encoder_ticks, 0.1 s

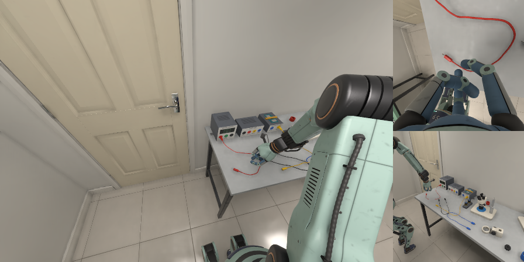R joints 40 30 113 50 42 48, 395 -210 861, 27 33 -91, -56 -71 -43, 21, tips 0 27 99, 12 7 147, -12 7 147. Torso joints 247. Base. Camera 54 192 1498, 70 -16 -70, -22 -98 0
2498,2386,3330,2617,2528,2596,21,0,27,99,12,7,147,-12,7,147,247,0,0,2048

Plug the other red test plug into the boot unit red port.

2462,2400,3410,2716,2460,2499,21,0,27,99,12,7,147,-12,6,147,247,0,0,2048
